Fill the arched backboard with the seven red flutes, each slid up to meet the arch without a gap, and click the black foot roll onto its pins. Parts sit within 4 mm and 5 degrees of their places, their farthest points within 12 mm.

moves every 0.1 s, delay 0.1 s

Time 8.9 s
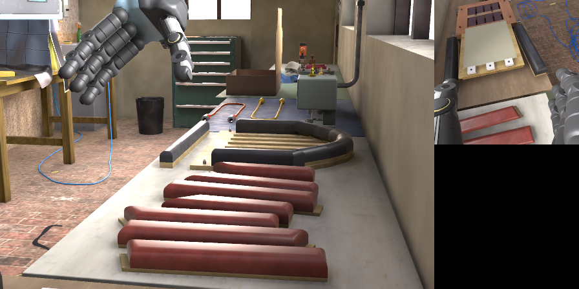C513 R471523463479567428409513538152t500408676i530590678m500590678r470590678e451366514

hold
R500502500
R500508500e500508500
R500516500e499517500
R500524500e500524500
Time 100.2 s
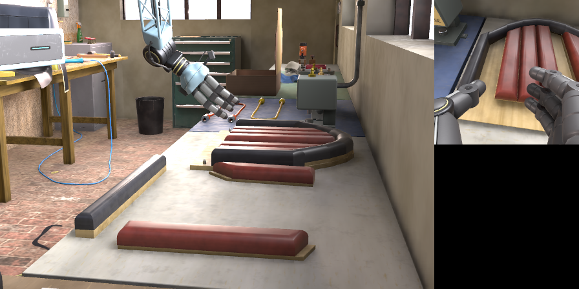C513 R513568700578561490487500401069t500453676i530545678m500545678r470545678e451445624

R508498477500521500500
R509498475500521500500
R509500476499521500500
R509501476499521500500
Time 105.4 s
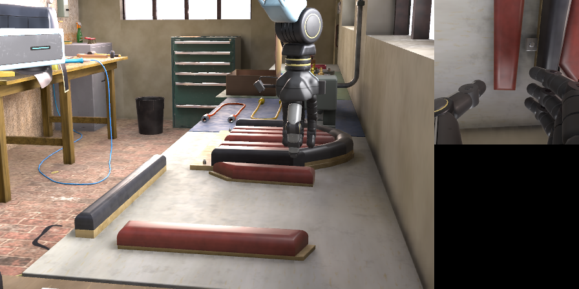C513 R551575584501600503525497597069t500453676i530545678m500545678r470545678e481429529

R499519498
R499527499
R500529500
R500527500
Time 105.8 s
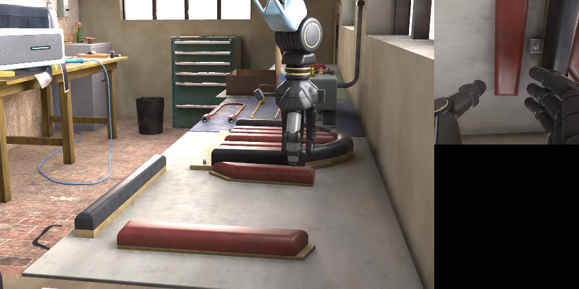C513 R551582583501600503524497597069t500453676i530545678m500545678r470545678e483433530

R499524499
R500519499
R500513500
R500506500
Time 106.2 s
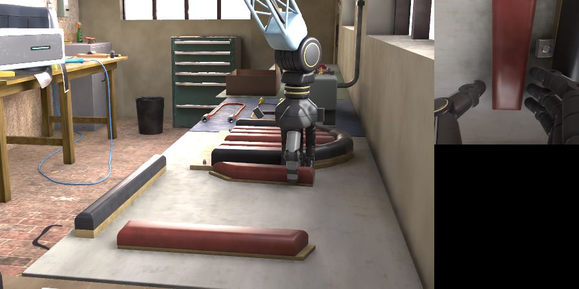C513 R551592583501600503524497597069t500453676i530545678m500545678r470545678e485440531

hold
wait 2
Rt500502500i500499500m500499500r500498499
Rt500505500i500495500m500495500r500495499
Rt500509501i500492501m500492501r500491500
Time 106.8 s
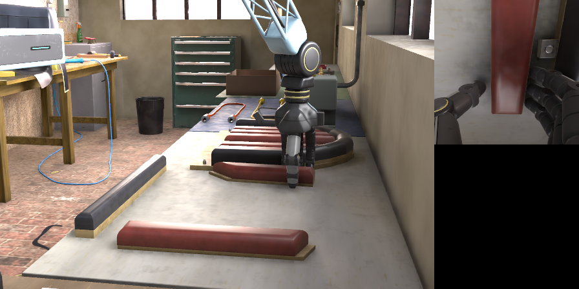C513 R551594583501600503524497597069t500453676i530545678m500545678r470545678e486441531

Rt500511500i500489500m500489500r500490500
Rt500512500i500489500m500489500r500489500
Rt500505499i500498500m500498500r500498500
Rt500517495i500493498m500494498r500494498
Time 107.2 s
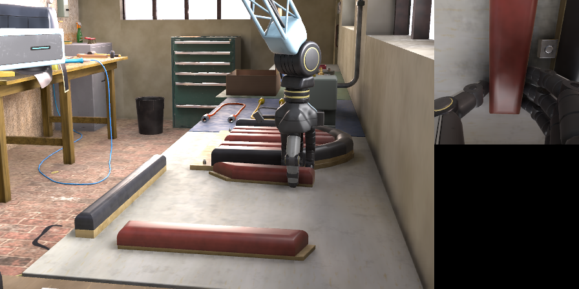C513 R551594583501600503524497597052t500460676i530537678m500536678r470536678e486441531

Rt500528490i500488496m500488496r500488496
R500498500t500530489i500485496m500486496r500486496
R500489500t500530490i500482496m500483496r500483496
R500478500i500482496m500483496r500483496
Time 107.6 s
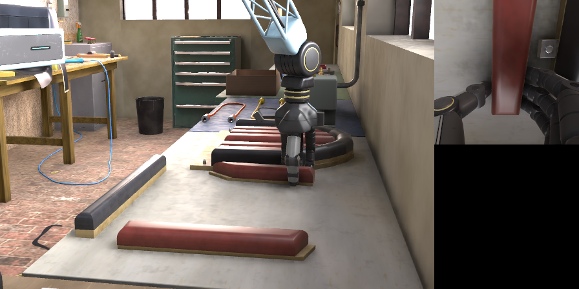C513 R551593583501600503524497597044t500467674i530535677m500534677r470534677e486441531

R499465502i500482496m500483496r500483496
R497459506500497500500
R494462518500491501500
R490471530500486501500
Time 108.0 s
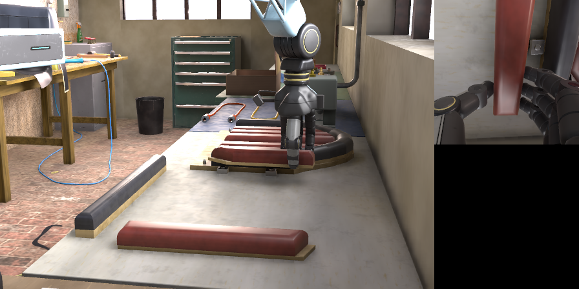C513 R551581584502600503523496597039t500469674i530532677m500531677r470531677e483433530

R489480536500482501500
R489486535500480501500
R490490532500480501500
R490494531500480500500
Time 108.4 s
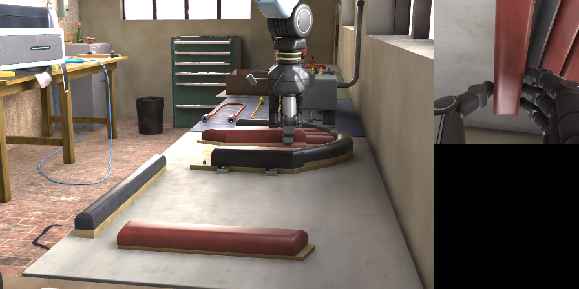C513 R546572597500600503500497600039t500469674i530532677m500531677r470531677e481429534

R490496531500480500500
R490497529500480501500
R491497527501480501500
R491498527501480501500
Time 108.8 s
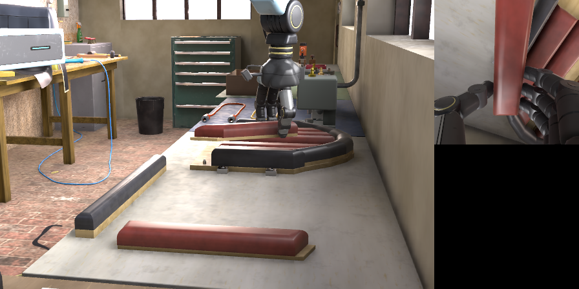C513 R542570610499600503471497596039t500469674i530532677m500531677r470531677e482431538

R492498528500480500500
R491499527500480500500
R491500527500480500500e502507516
R491500526500481500500
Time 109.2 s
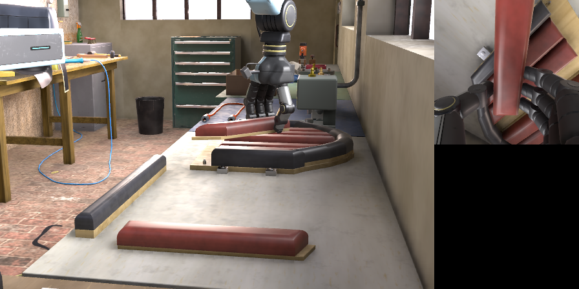C513 R539569621497600503445496583039t500469674i530532677m500531677r470531677e483434543

R491499527500481500500
R491499527500480501500
R491500527500480501500
R492500527500480500500
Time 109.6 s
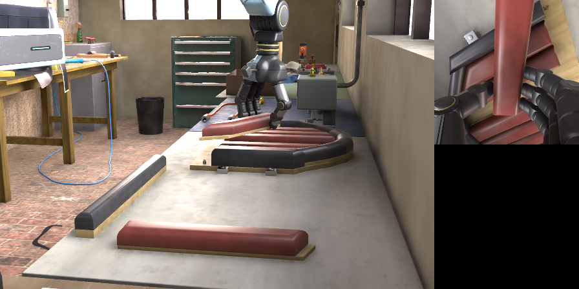C513 R535569632496600502424496565039t500469674i530532677m500531677r470531677e484438549

R491499527500480500500
R491500526500480500500
R491499527500480500500
R491499527500480500500
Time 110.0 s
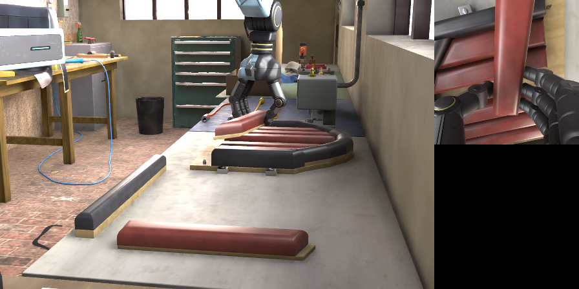C513 R532569643495600500409496540039t500469674i530532677m500531677r470531677e485442555

R490500527500480500500
R491500527500480500500
R492499526499480500500
R491499527499480500500
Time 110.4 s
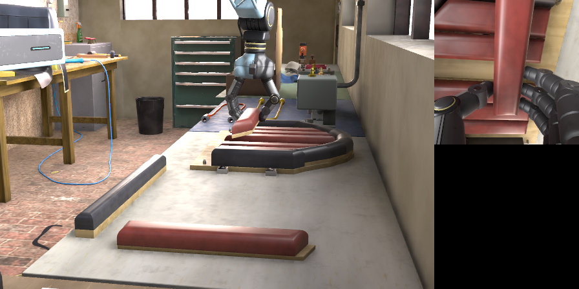C513 R528569654495600499401496513039t500469674i530532677m500531677r470531677e485447563

R491500527500480500500
R491500527500481500500
R491499526500481500500
R490499527500480500500
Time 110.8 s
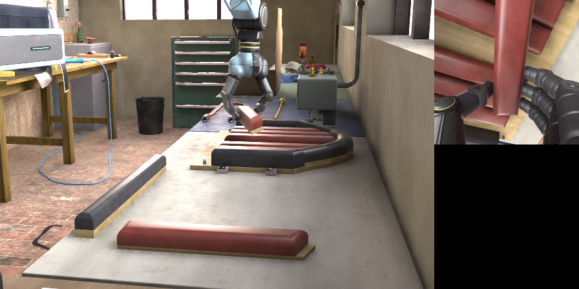C513 R525569665496600497401495484039t500469674i530532677m500531677r470531677e484451571

R491499526500480499500
R491500526500480499500
R491500527500480500500
R490500527500480500500
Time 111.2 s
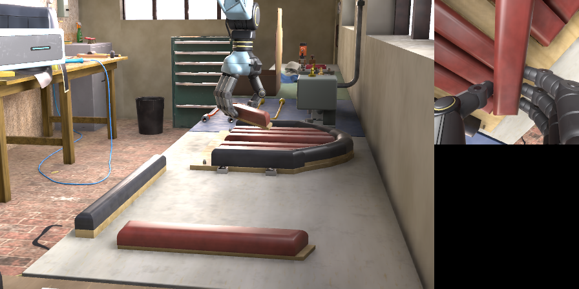C513 R521569676497600496410495457039t500469674i530532677m500531677r470531677e483455580

R490500527500480499500
R490500527500480499500
R490500528499480500500
R491501529499480500500
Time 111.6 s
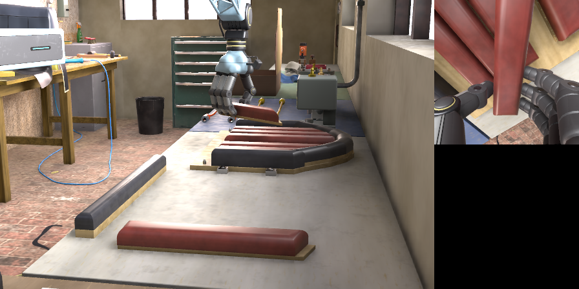C513 R517569687498600495426495433039t500469674i530532677m500531677r470531677e480460589

R490503529500480499500
R489503530500481499500
R489503531500481499500
R489505533500480499500
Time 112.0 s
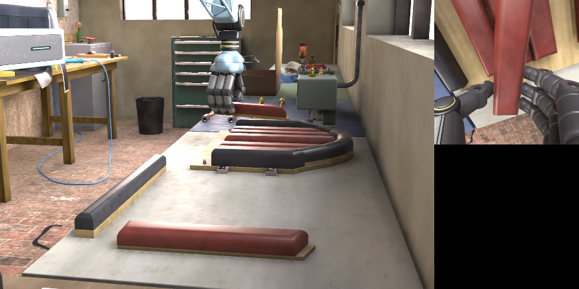C513 R513570699500600494448495415039t500469674i530532677m500531677r470531677e475466600

R489506533500480499500
R488507532500482500500
R491506526500486499500
R494506519501491499500
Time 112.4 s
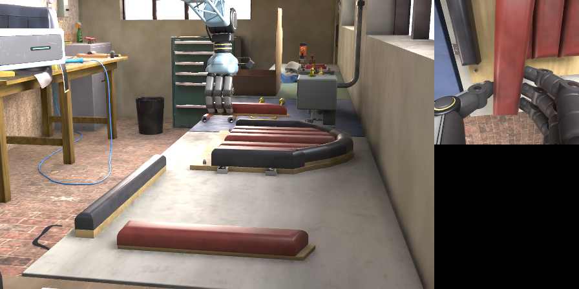C513 R509573713501600494473494404039t500469674i530532677m500531677r470531677e468473613

R497502510501495499500
hold
hold
hold
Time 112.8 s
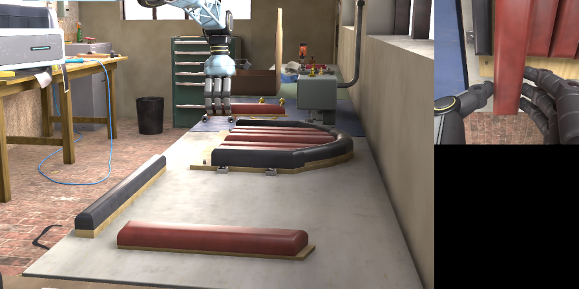C513 R507575718502600494482495402039t500469674i530532677m500531677r470531677e464477618

R502505500501499503500
R503511500502498505500
R502520500501499504500t500525492i500483495
R501524500
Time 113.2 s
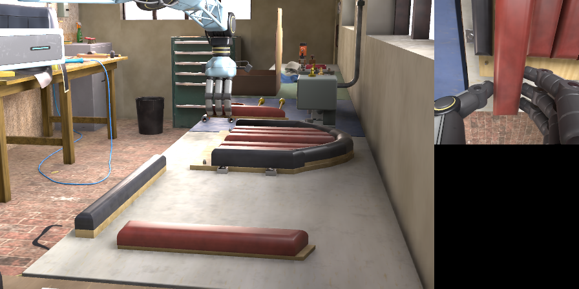C513 R507577718498600495484495401039t500469674i530532677m500531677r470531677e464480618

R499527500
R500524500
R500519499
R500512499
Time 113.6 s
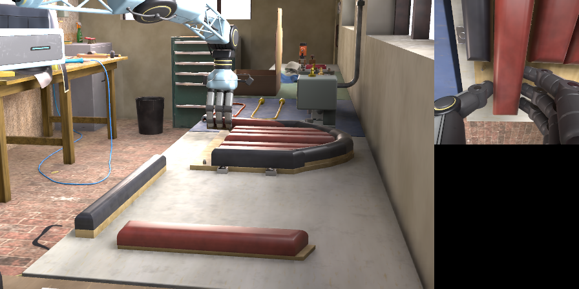C513 R508587718497600495484495401039t500468675i530531677m500531677r470530677e461488621

R500506499
hold
R500500500
hold
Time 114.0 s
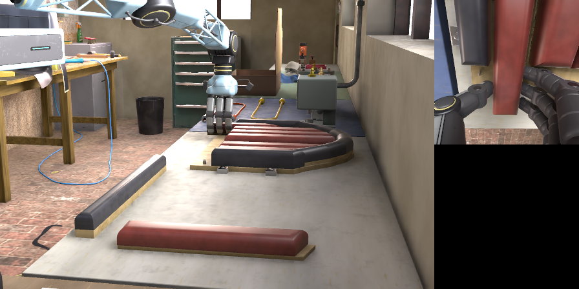C513 R508591718498600495484495401039t500468675i530531677m500531677r470530677e461490621

R499500500500500501500t500520494i500488497m500489497r500489497
R500499500t500507498i500496499m500496499r500496499
Rt500499500i500501500m500501500r500501500
R500498499
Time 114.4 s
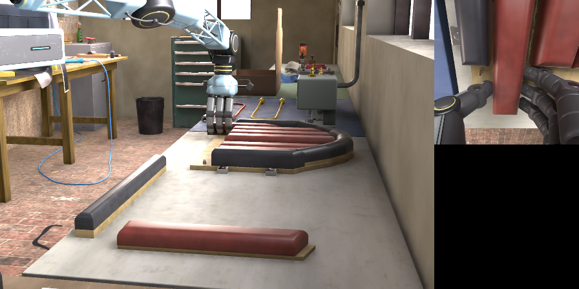C513 R508591718497600495484495401041t500467675i530532677m500531677r470531677e460490621

R499498499r500501500
Rt500501500i500501500m500501500
R500497500t500499500i500502500m500502500r500502500
R499493500500500495500t500494500i500507500m500507500r500507500
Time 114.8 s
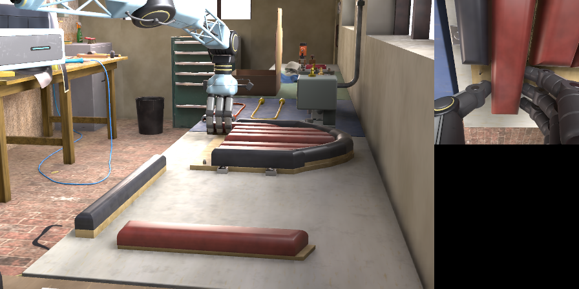C513 R508590718497600495484495401047t500464675i530534677m500534677r470533677e461490621

R497488500499500490500t500489499i500511500m500511500r500512500
R493482501498499485500t500488500i500511501m500510501
R490480503498500482500t500493501i500505501m500505501r500506501
R487482505498500481500t500498501e492459507
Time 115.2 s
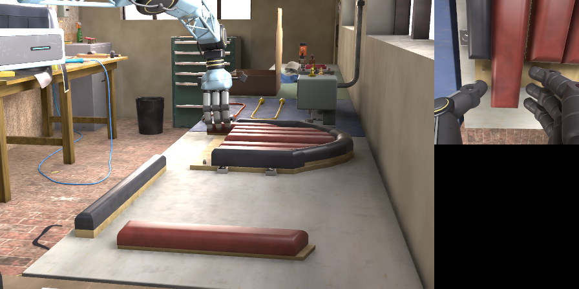C513 R507585719513599494484496401067t500454675i530545678m500544678r470544677e463481619

R486485506497500480500e484466514
R485488508497500480500r500499500e479474519
R485491510497500480500
R486493511497500480500
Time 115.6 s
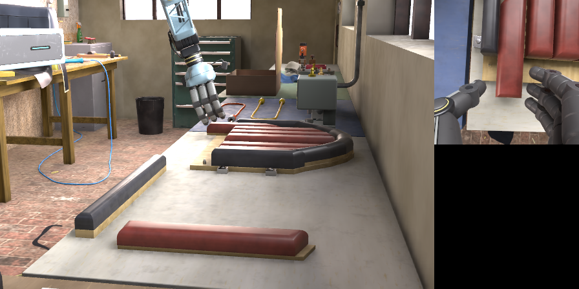C513 R502579721539591491482497402068t500453676i530545678m500545678r470545678e458467624

R487495512497500480500
R488498513497500480500
R490501514497500480500
R491502515497500480500
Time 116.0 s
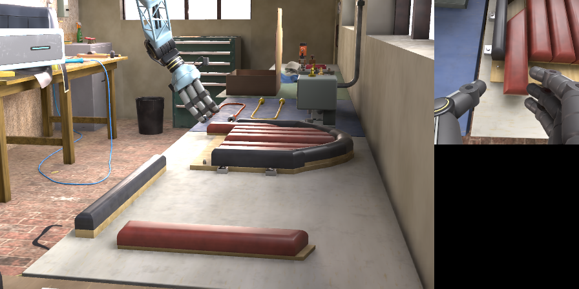C513 R497577726563577487482499402068t500453676i530545678m500545678r470545678e446465634

R493503514498500482500
R502505508498500486500
R513507502499500490500
R524507497
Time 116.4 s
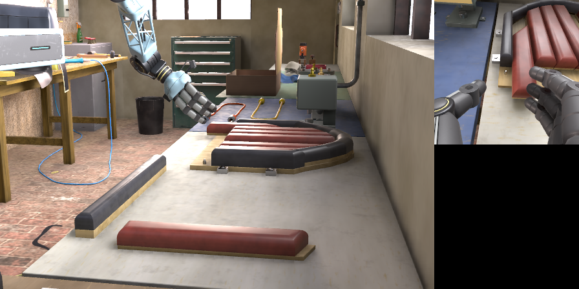C513 R497578731578560485482500402068t500453676i530545678m500545678r470545678e434472644

R530506494500500498500
R536504492
R536504492
R532501494
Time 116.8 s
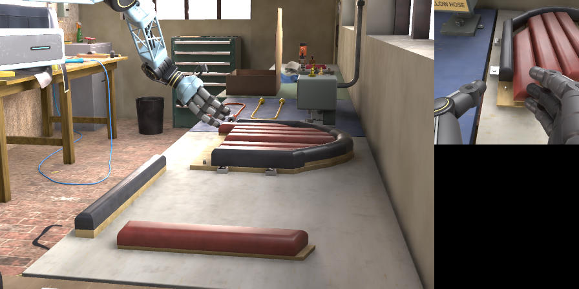C513 R510581729580558485481500402068t500453676i530545678m500545678r470545678e436479643

R525501495
R518500496
R512500497
R506499499
